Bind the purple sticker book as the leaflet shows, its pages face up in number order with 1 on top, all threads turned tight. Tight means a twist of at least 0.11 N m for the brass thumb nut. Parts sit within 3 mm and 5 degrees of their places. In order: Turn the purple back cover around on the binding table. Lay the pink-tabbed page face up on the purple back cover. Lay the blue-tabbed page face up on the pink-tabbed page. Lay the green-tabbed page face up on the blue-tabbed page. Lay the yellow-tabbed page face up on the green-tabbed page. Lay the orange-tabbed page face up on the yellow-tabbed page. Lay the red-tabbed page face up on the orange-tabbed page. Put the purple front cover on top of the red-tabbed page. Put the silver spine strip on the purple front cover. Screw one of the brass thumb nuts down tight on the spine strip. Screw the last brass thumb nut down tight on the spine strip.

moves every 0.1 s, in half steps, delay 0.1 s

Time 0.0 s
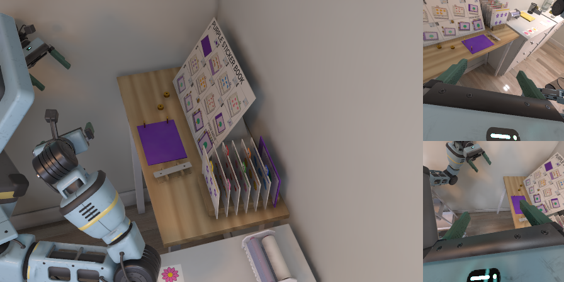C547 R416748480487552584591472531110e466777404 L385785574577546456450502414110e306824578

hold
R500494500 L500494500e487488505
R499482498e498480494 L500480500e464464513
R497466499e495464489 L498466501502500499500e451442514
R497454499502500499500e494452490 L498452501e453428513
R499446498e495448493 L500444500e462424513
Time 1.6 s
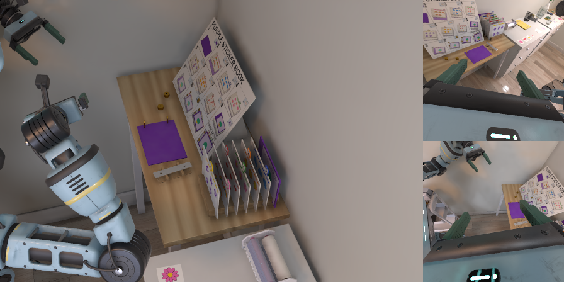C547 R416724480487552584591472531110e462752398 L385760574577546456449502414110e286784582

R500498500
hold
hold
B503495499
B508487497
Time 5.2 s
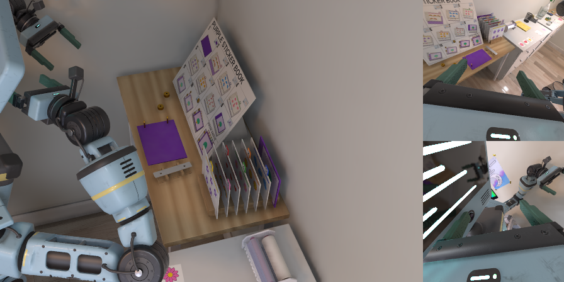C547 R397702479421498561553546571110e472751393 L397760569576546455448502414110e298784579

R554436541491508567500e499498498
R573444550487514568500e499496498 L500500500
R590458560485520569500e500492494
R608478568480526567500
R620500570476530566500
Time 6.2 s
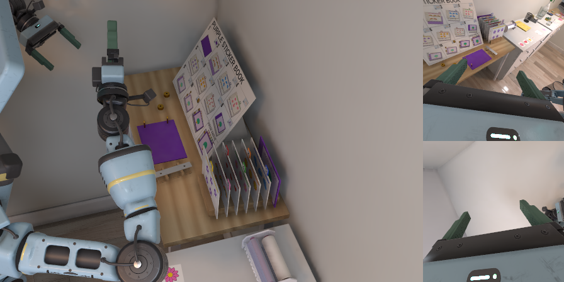C547 R449695509496463593483592536110e471748391 L397760569576546455448502414110e298784579

R608638516449540549500
R595650500446538546500
R577654481443536545500
R561654464441534542500
R543650448442530537500
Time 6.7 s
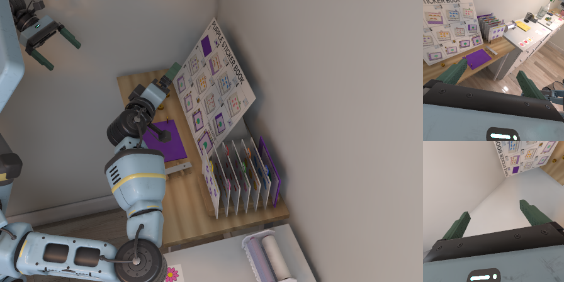C547 R477733512536519591447585503110e471746389 L397760569576546455448502414110e298784579

R530640436441526535500
R520622427442524533500
R512606424444522527500e500490500
R509586423449518523500
R508568425452516520500
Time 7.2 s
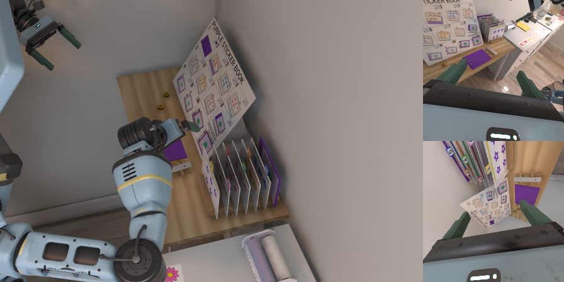C547 R485770494540573555421558480110e471745389 L398760569576546455448502414110e298784579

R508550430457514518500
R510536435462510513500
R510526442465510510500
R509518449469508509500
R510512457473506507500
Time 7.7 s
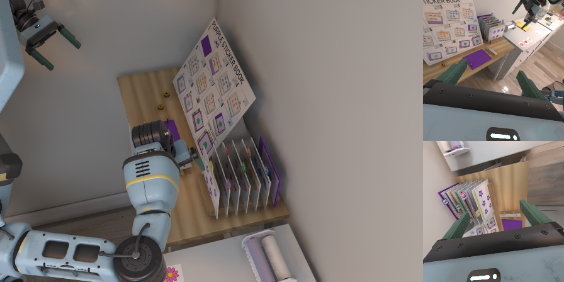C547 R487783475532593518411536472110e471744389 L397760569576546455448502414110e298784579

R508508462477506507500
R507504469483504505500
R506500474486504503500
R505500481488504503500
R502500488492502501500
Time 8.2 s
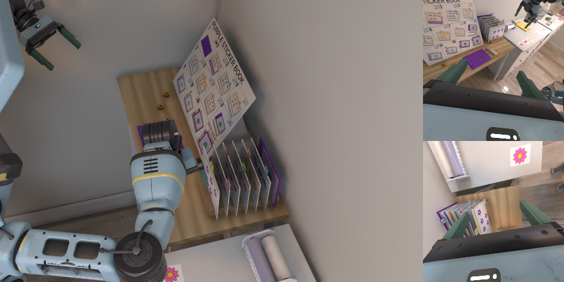C547 R489785465527596497408525470110e471743390 L397760569576546455448502414110e298784579

R500500494496500502500
hold
hold
hold
hold
L504502498496500502500
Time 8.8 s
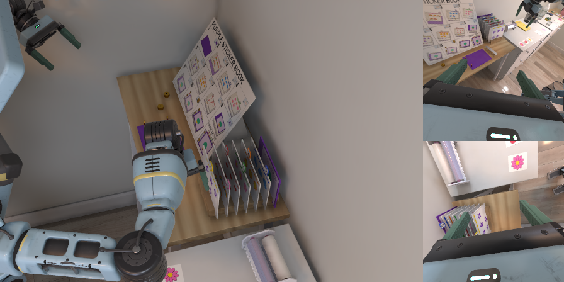C547 R490785464526596494407522470110e471743391 L397760569576546455448502414110e298784579

L507504495493498505500
L511506491490496508500
L517510489487496510500
L522514485481496512500
L525516481476494516500
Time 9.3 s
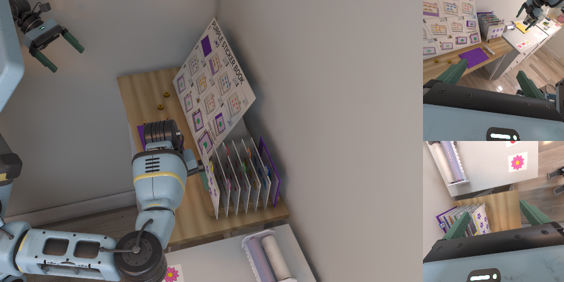C547 R490785464526596494407523470110e471743391 L401762567574547452451490414110e300784579

L528518478474492521500e524494505
L531518476473492524500e527490508
L535522470472492527500e531492507
L537526465469490530500e535494505
R502500499 L539526464471488534500e537490506
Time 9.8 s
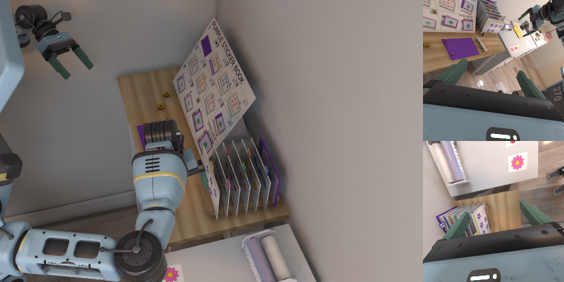C547 R490785464526596494407523470110e471743391 L409767560567550445463458417110e308783581

L538530461470486538500e541488505
Re501506502 L539532458471484540500e543486504
L538536456473482544500e543482504
L536538457474480547500e545480505
L534538456477476549500e545476505
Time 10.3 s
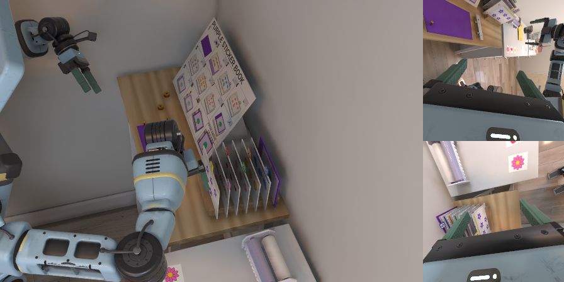C547 R490785464526596494407523470110e471743391 L420776548554558439497429430110e319780582

L532544457480474551500e545474503
L529544460483472553500e546470501
L525546466486470551500e543468500
L520548470490468550500e541466500
L516548476495466550500e540464498
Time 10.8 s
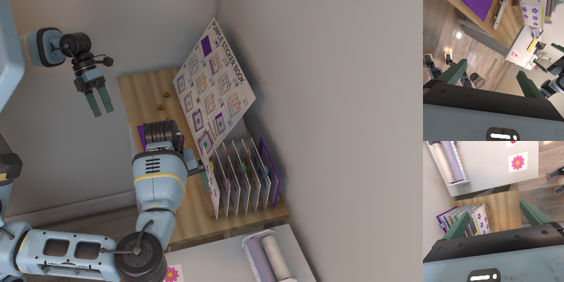C547 R490785464526596494407523470110e471743391 L428789537538571440550430448110e332772582

L511548485500462548500e538462497
L510546492504460546500e535460496
L506546500505460543500e534460494
L505542507508460540500e532460493
L502540514510458535500e527460493
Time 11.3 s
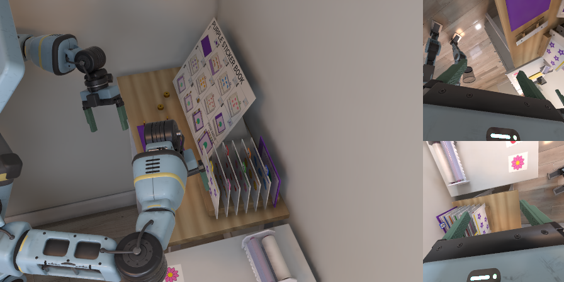C547 R490785464526596494407523470110e471744391 L430802534522585453589462474110e343762581

L499536518511458532500e527462493
L498530522512460530500e523462493
L496528528514462524500e518466492
L497520529515466520500e517468493
L495520530513468516500e517470493
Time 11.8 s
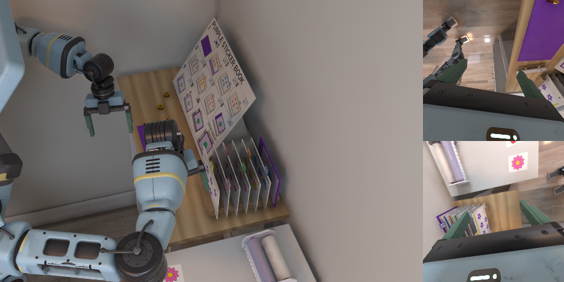C547 R490785464526596494407523470110e471743391 L430811540512595470599490508110e349751579

L496516528512470514500e512474493
L498508527511474511500e512478493
L497510523510480509500e508482494
L495508519508484508500e505486496
L497502514506488504500e501486497
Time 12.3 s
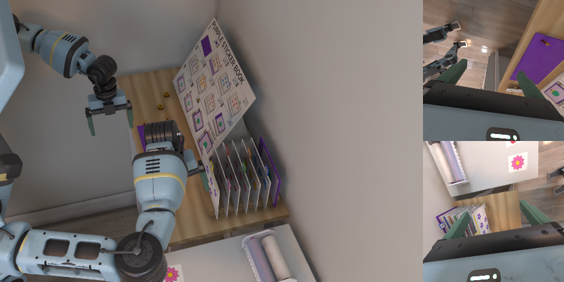C547 R490785464526596494407522470110e471744391 L429815547506598483595499531110e352745577

hold
hold
L500500500500500500500
L500500500
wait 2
B507502499
B520505496
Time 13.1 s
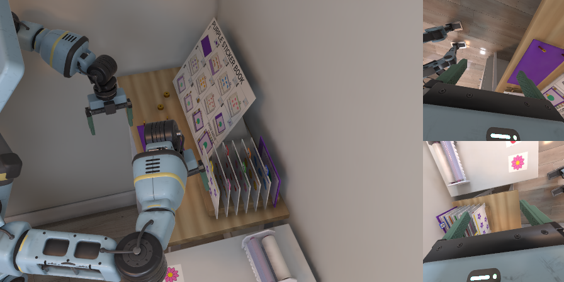C547 R490785464526596494407523470110e471743391 L429815549506599485594500535110e353743577

B534508493
R506506508498500501500 B546510490
B553512489
B555513489
B552512490
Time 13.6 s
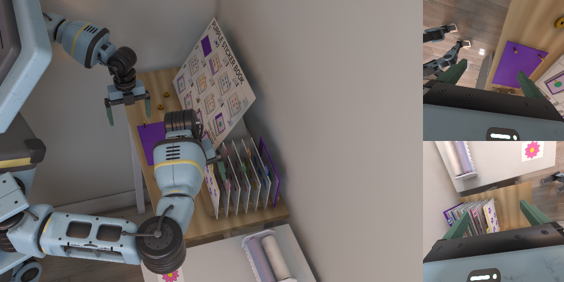C547 R503785475526596493407523472110e482743402 L445815562505599485595500532110e369743592

B544510491
B532508493
B518504496
hold
hold
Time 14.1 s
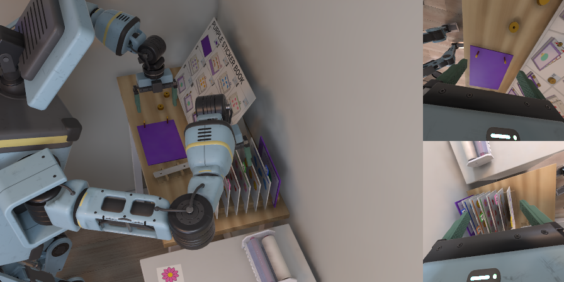C547 R519786487525596492406522475110e495743415 L463816576505599484596500529110e388743608

R498498496
L501500502
hold
hold
hold
